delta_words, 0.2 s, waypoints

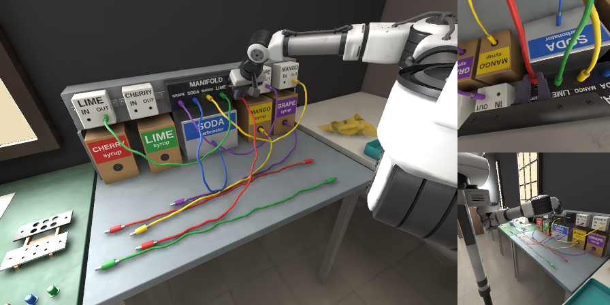R 26 242 773, -26 77 58, -91 0 -41, 14. Base. Camera 499, -3 54 84, 100 5 0

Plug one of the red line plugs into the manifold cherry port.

R left 7 up 6 away 24 tipaway 0 close 14 B500500500
